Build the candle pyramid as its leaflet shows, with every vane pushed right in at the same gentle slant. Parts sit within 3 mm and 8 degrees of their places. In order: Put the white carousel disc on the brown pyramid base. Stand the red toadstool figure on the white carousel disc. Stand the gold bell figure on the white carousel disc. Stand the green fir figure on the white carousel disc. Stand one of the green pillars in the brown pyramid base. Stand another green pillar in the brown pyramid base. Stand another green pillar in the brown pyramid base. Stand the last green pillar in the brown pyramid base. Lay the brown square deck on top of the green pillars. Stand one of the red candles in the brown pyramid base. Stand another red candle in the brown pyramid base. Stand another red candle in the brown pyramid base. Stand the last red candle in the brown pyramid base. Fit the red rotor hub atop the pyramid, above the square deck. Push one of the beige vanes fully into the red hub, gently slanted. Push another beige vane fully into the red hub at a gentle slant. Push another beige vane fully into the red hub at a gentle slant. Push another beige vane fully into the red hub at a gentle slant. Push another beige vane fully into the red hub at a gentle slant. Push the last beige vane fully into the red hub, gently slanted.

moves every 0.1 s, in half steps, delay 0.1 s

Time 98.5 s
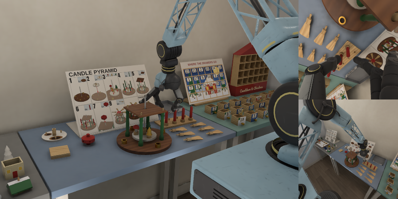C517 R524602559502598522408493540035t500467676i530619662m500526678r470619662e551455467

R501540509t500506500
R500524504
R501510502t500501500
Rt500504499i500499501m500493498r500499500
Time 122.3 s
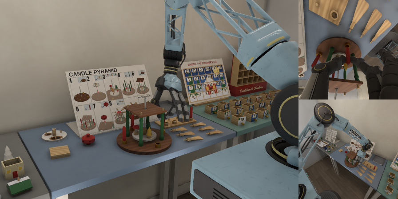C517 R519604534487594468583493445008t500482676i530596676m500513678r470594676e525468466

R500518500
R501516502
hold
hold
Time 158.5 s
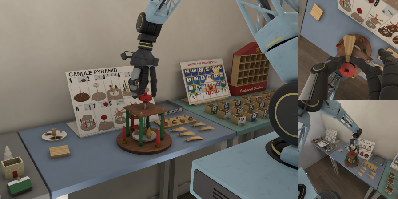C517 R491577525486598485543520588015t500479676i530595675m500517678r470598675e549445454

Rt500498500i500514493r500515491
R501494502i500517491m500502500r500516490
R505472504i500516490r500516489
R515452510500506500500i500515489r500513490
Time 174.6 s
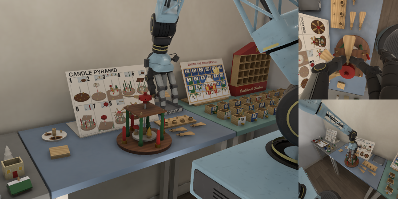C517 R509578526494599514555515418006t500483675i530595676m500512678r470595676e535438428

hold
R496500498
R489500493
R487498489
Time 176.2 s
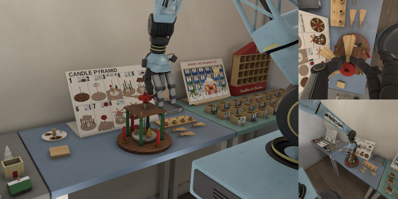C517 R507578525494599514555515418011t500480675i530595676m500515678r470595676e534438427

Rt500496500i500520489m500506500r500517491
Rt500499500i500520488r500517490
R502488499i500515489r500515490
R508462498i500510492r500513490
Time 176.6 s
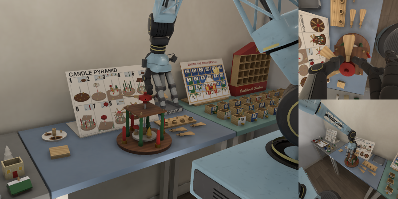C517 R507578525494599514555515418021t500476675i530613666m500521678r470611668e534438427

R533448504496502498500i500507494
R576458523491506496500
R605486541485506495500i500502498r500502498
R616512548483506494500
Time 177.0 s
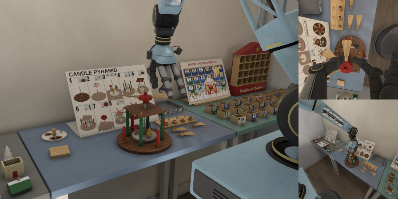C517 R515569526496599512554512417021t500476675i530623658m500521678r470623658e539436425

R603540542485506495500r500501499
R576570532491504496500
R552588521494504497500
R528596512
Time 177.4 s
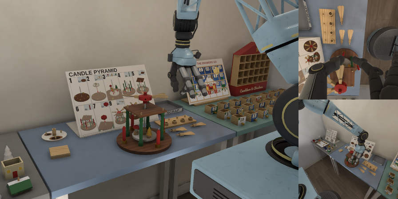C517 R537580535499600501550501414021t500476675i530625657m500521678r470624657e538444443

R512596505
R505594501
R502594499
R500594500
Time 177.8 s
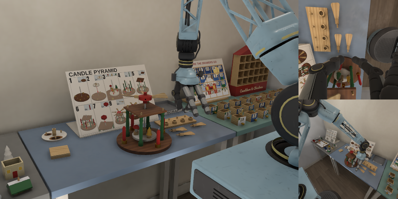C517 R540600536500600500550500413021t500476675i530625657m500521678r470624657e534453454

R500586500
R499572498
R500550500
R499524498
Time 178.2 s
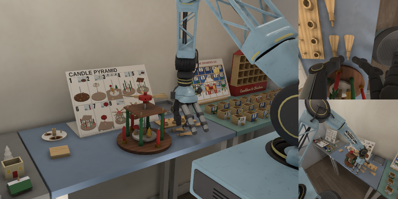C517 R540616536500600500550500413021t500476675i530625657m500521678r470624657e531460461

R500504500500500500500
hold
hold
R502514499
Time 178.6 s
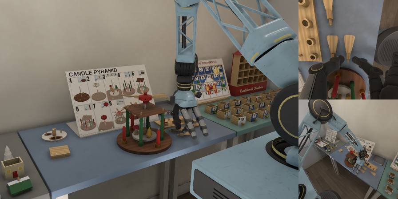C517 R540619536500600500550500413021t500476675i530625657m500521678r470624657e531462463

R501526497
R500528500
R500520500
R500512500
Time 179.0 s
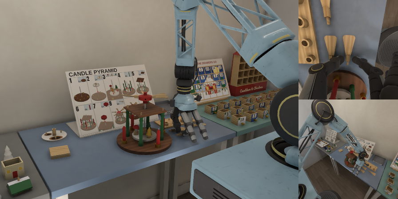C517 R540624536500600500550500413021t500476675i530625657m500521678r470624657e530464466

hold
hold
Rt500503499i500498502m500493498r500498502
Rt500508497i500493506m500486495r500493506
Rt500512496m500481493
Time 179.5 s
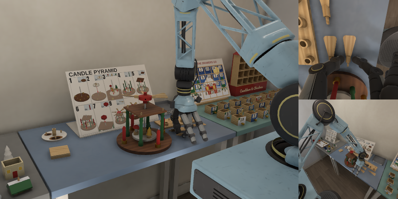C517 R540624536500600500550500413019t500477675i530624657m500520677r470624657e531465466

Rt500511497i500492506r500492506
Ri500492506m500488496r500492506
Rt500509497i500492506r500492506
R502488499t500510497i500492505m500487495r500492505
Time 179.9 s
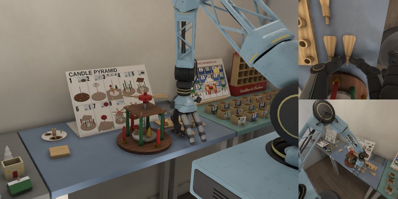C517 R540625536500600500550500413006t500482674i530615665m500512675r470615665e530465466

R502462499i500492505r500492505
R500428500i500492505r500492505
R498398501t500510496i500492505m500486494r500492505e519444449
R499380498498494501500i500492504r500493504e527436440
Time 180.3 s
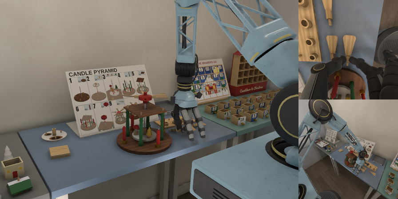C517 R540614536500600500550500413006t500483674i530604672m500512675r470604672e533457458

R498372497498486501500e530436436
R494374494500468500500e537438437
R490382492502444499500i500496501r500498500
R488406488500424500500
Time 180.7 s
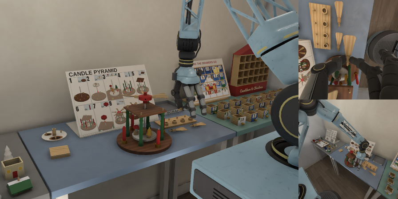C517 R539591535499600500560501420006t500483674i530597675m500512675r470599675e538446448

R486438487501412502500i500498501r500498501
R483464487501408502500r500498501
R483476487501408502500
R483480487499410503500
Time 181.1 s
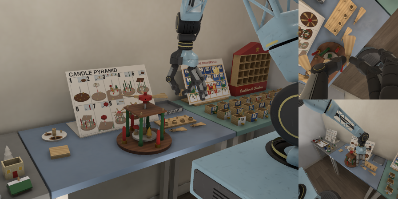C517 R536576532498600502595502470006t500483674i530595676m500512675r470596676e549437440

R485484486498410504500
R485482486499408505500
R483482487499408505500
R483484487498408504500
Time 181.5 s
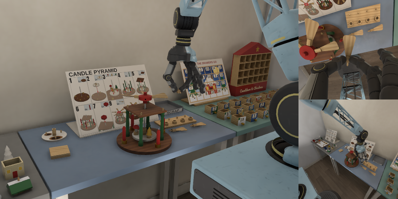C517 R533572529496600499593504538006t500483674i530595676m500512675r470595676e556435440

R483484487499408503500t500507498m500491497
R484482484498408504500t500507498
R485482486498408504500t500496503i500530481m500507505r500530481
R483484487497408502500t500499503m500504505
